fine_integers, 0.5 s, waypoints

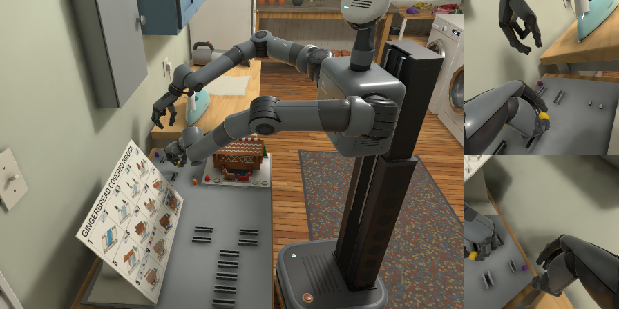R 713 -322 937, 0 0 -100, 97 26 0, 24, tips 17 27 124, 25 67 124, 6 67 125, -13 40 66. L 664 -182 831, 1 -14 -99, -72 68 -10, 11, tips 17 -33 123, 25 -61 125, 6 -61 124, -13 -41 60. Base. Camera 578 965 1638, -9 -82 -56, -99 12 -1
71264,-32158,93657,-19084,-24944,19,2373,1673,2665,12358,2532,6668,12427,560,6706,12462,-1309,3997,6640,66441,-18178,83101,12177,-28355,2007,1131,1682,-3319,12301,2480,-6127,12452,560,-6072,12439,-1334,-4126,6003,0,0,0

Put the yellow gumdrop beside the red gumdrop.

71253,-32054,93712,-19091,-24954,34,2350,1684,2686,12355,2514,6677,12425,560,6714,12459,-1325,4073,6571,57911,-10843,86822,7682,-29567,2434,0,1782,-3920,12201,2480,-5826,12352,560,-5670,12338,-1334,-4226,5803,7,4,3
